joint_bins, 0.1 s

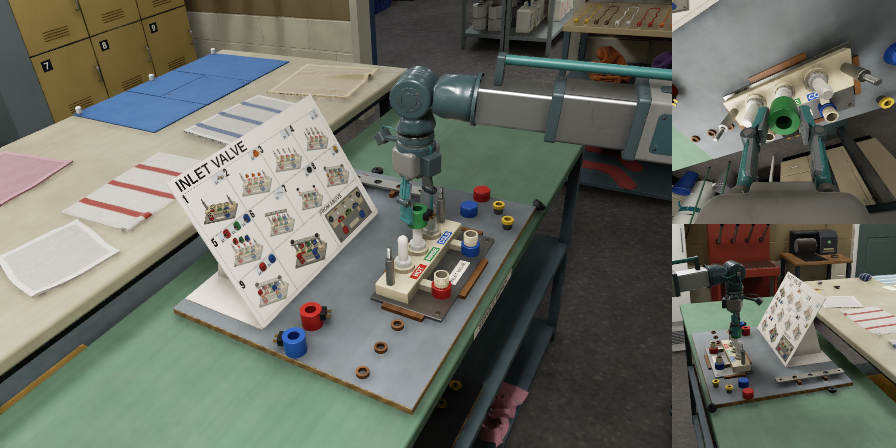R joints -10 94 91 91 0 -94 32, 680 114 140, 0 0 -100, -36 -93 0, 38. Torso joints 632. Camera 288 939 709, 48 -69 -54, -85 -52 -9

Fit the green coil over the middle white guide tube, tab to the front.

128 125 128 128 128 131 128 85 128
